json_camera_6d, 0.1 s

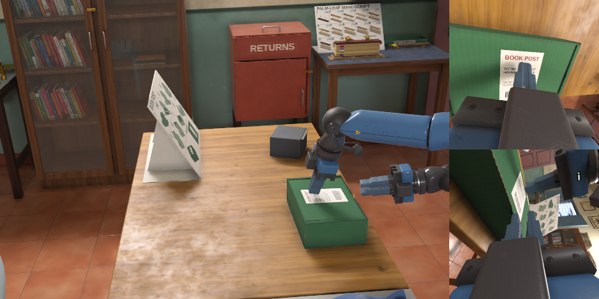R 381 103 1426, -98 12 16, -18 -90 -39, 14. L 244 106 1426, -15 77 62, -4 -63 78, 0. Base. Camera 788, -4 -91 -41
{"right": {"position": [0.381, 0.103, 1.426], "rotation": [-0.098, 0.411, -0.907, -0.177, -0.903, -0.390], "gripper": 0.014}, "left": {"position": [0.244, 0.106, 1.426], "rotation": [-0.988, -0.093, -0.124, -0.039, -0.627, 0.778], "gripper": 0.000}, "base": [0.000, 0.000, 0.000]}

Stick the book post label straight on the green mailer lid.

{"right": {"position": [0.411, 0.097, 1.420], "rotation": [-0.097, 0.409, -0.907, -0.175, -0.905, -0.389], "gripper": 0.014}, "left": {"position": [0.267, 0.105, 1.427], "rotation": [-0.988, -0.092, -0.123, -0.038, -0.626, 0.779], "gripper": 0.000}, "base": [0.000, 0.000, 0.000]}
